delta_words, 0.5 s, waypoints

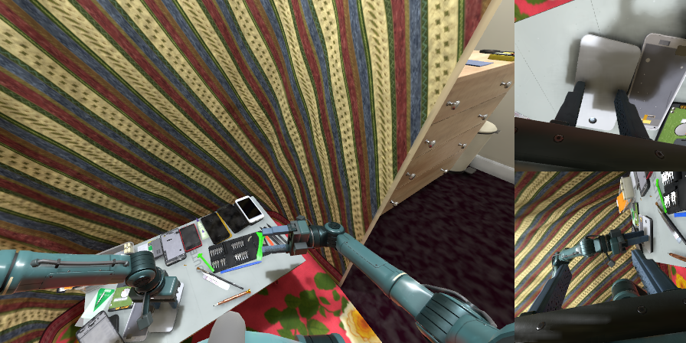R 26 528 347, -99 1 -11, 1 100 0, 80. L -271 671 232, 1 100 0, -100 1 -2, 40. Base. Camera 954, 0 61 79, 100 0 0

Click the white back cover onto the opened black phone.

R right 0 tipaway 0 L right 1 down 13 near 1 tipaway 0 B500500500
